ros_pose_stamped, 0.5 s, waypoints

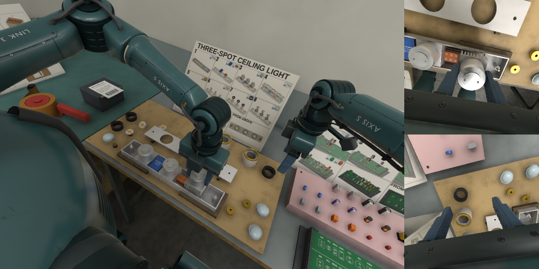R 511 -282 132, 0 0 -100, -100 0 0, 74. L 353 -96 83, 0 0 -100, -1 -100 0, 45. Base. Camera 87 -194 512, 66 28 -70, 49 -86 13
right_pose: {position: {x: 0.5110, y: -0.2820, z: 0.1322}, orientation: {x: 0.706, y: -0.709, z: 0.003, w: 0.001}}
right_gripper: {position: 0.0737}
left_pose: {position: {x: 0.3535, y: -0.0958, z: 0.0829}, orientation: {x: 1.000, y: -0.007, z: 0.001, w: 0.001}}
left_gripper: {position: 0.0451}
base: {forward: 0.0000, left: 0.0000, turn_left: 0.000}

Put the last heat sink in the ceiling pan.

left_pose: {position: {x: 0.3536, y: -0.0960, z: 0.0714}, orientation: {x: 1.000, y: -0.007, z: 0.001, w: 0.001}}
left_gripper: {position: 0.0351}
base: {forward: -0.0005, left: 0.0001, turn_left: 0.000}
